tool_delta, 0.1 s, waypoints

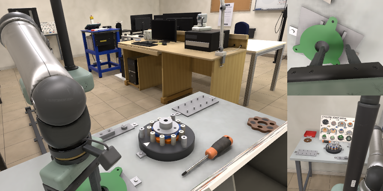R -136 342 270, 0 100 0, -43 0 -90, 53. Base. Camera 389, -2 40 92, 100 6 0

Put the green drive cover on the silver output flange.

R500502514 B501500500
